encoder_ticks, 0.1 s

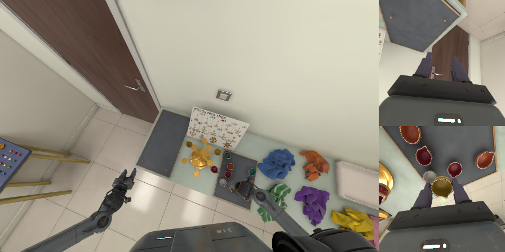R joints -40 34 -17 104 -22 -52 -83, 113 -293 136, 0 0 -100, -69 -72 0, 50. L joints -17 68 -63 110 38 -28 58, 272 361 240, 67 0 -74, 0 100 0, 47. Torso joints 772. Base. Head -6 69. Camera 216 -6 1079, 36 -4 -93, -10 -99 0
1590,2439,1860,3232,1798,1451,1105,50,1857,2817,1333,3301,2479,1734,2709,47,772,0,0,2048,1982,2830

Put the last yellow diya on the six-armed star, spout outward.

1633,2409,1786,3257,1848,1377,1075,40,1858,2817,1333,3301,2478,1734,2709,47,772,0,0,2048,1984,2830
